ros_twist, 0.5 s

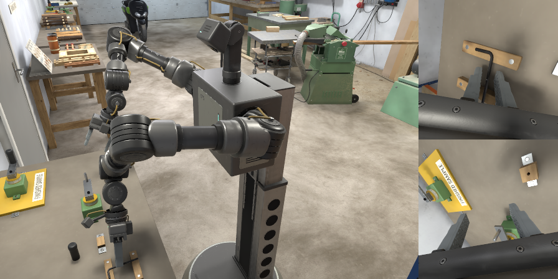R 526 -250 174, 50 1 -87, -85 18 -49, 70. L 534 230 31, 14 50 -85, 1 -86 -51, 22. Base. Camera 524 908 807, -34 -80 -50, -92 40 0

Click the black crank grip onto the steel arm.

right_twist: {linear: {x: 0.000, y: 0.000, z: 0.000}, angular: {x: 0.00, y: 0.00, z: 0.00}}
right_gripper: {position: 0.070}
left_twist: {linear: {x: 0.053, y: -0.074, z: 0.087}, angular: {x: -0.35, y: -0.22, z: -0.22}}
left_gripper: {position: 0.046}
cmd_vel: {linear: {x: 0.000, y: 0.000}, angular: {z: 0.000}}
